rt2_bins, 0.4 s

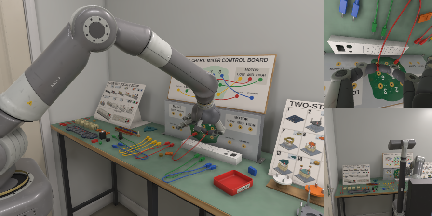R 779 -120 108, 49 28 -83, -27 95 16, 4, tips 0 -15 158, 30 126 156, 0 12 160, -30 124 158. Base. Camera 47 -651 416, 65 73 -22, 75 -66 -1

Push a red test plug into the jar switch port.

0 123 98 113 118 127 118 255 128 128 128 128 128 128 128 128 128 128 128 128 128 128 128
